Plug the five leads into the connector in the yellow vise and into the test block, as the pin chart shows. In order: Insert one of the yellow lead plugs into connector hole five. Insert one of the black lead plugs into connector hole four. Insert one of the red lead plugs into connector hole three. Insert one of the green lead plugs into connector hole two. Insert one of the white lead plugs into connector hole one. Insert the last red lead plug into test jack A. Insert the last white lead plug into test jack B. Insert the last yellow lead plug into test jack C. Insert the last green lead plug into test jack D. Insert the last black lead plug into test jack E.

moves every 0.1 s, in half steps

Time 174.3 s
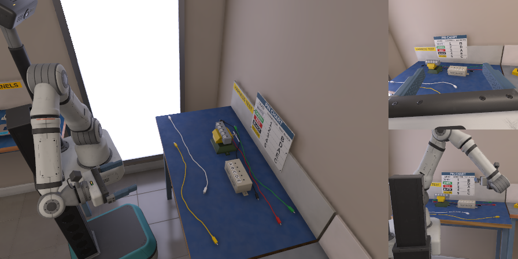C540 R449669393584507554554503416110e390603431

hold
B503500495
B509500483
B517499464
R503500501 B525499444
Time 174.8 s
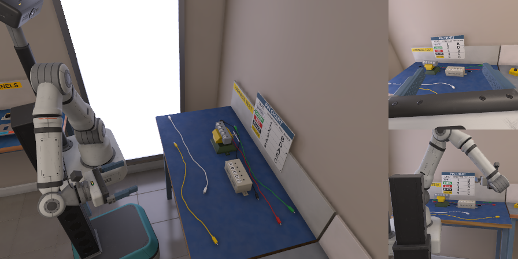C540 R450669392586507550550503413110e392603432

B531499428
R499500498 B535499414
B536499405
B534500402
B530500405
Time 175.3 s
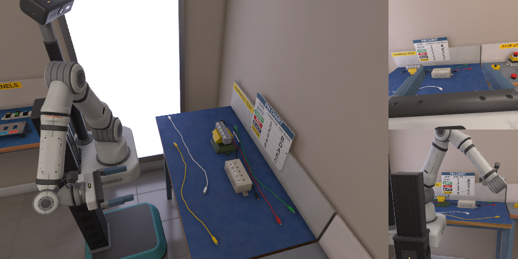C540 R450669385594507532532503405110e402604434

B524500413
B516500427
B507500449
R498500501
hold
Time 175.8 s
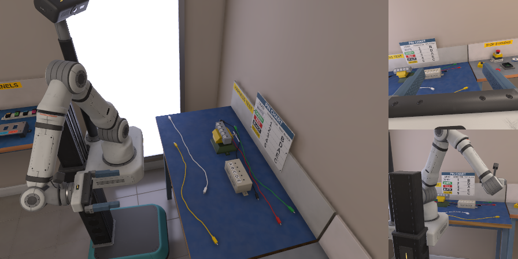C540 R443669380598507520519503402110e402604436

hold
R504500502
hold
hold
hold
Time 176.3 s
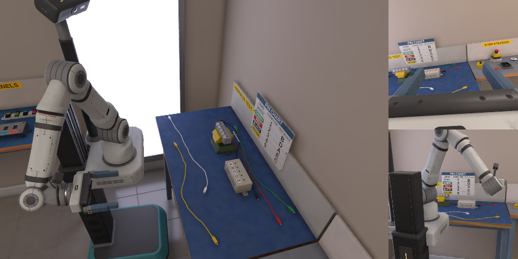C540 R443669379598507518518503402110e402603435

hold
R520498508492498503490 B500500500
R543498517486494507480
R564504532476492511500
R574514543470488513482
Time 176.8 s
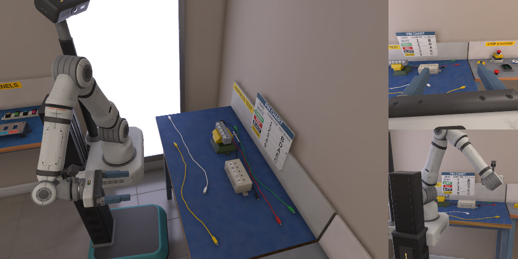C540 R451669382597514521522494403090e406601440

R576522553467486512500
R575526556466484513489
R570530559467484515500
R565532562468484514489
R562532565469482511500
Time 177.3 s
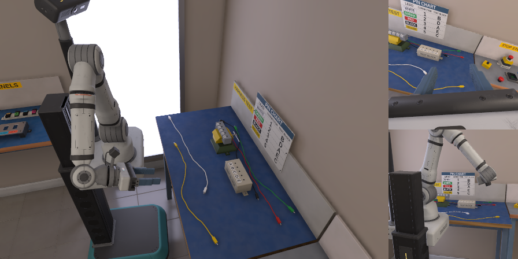C540 R472678399590535528539466414060e414597452

R557532565469480511489
R545528557470478513500
R532522546468476509489
R517512525452470493500
R504504507434460476489
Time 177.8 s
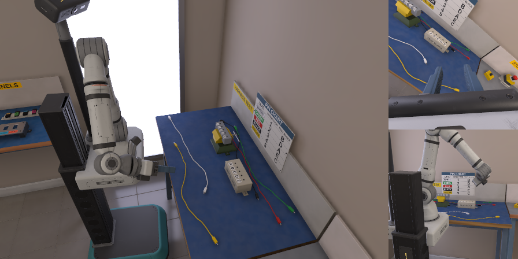C540 R482683411582548532557440444035e418595460

R499500498421454468500
R499500498415450465493
R500500500412448465500
R500500500412446465500
R500500500412446465500
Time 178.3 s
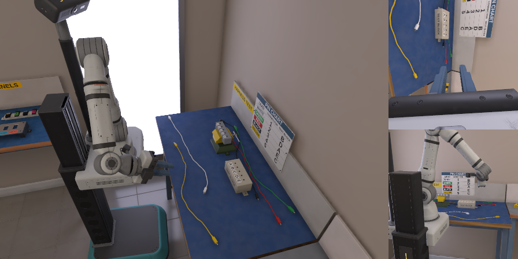C540 R482683411581549532543413524024e418595461

R500500500411446463500
R500498500411446463500
R500500500414448463500
R500500500418450466500
R502502503425454470500
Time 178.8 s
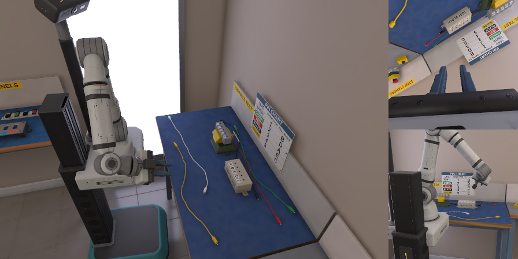C540 R482683411581548532485465592024e418595460

R512508518445462486500
R525518538463472503500
R537528560471474510500
R538536573473474510500
R538538576475474509500
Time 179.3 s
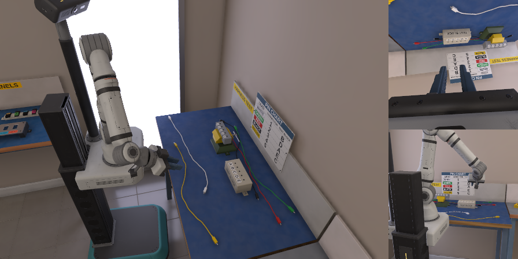C540 R490690424570562535459495591024e419594466

R536540580475472509500
R532540582477470508500
R528540582478470510500
R522542581479470509500
R519542583479468509500
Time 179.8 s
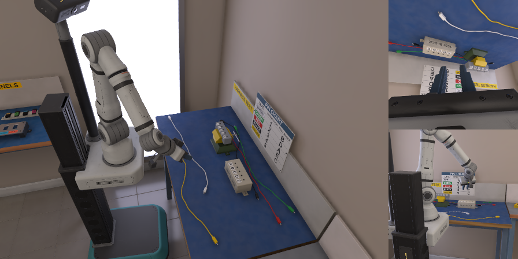C540 R498700444556574538438507578024e420593472

R516542586481468508500
R513540585481468508500
R507540584484466508500
R505540583485466510500
R500542584487466509500
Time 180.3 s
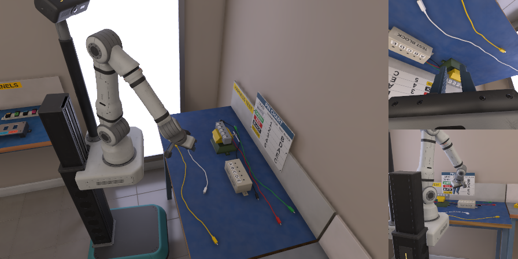C540 R502713470535585539414512550024e424594473

R498540580488468508500
R497524550493480504500
R498508516
hold
hold
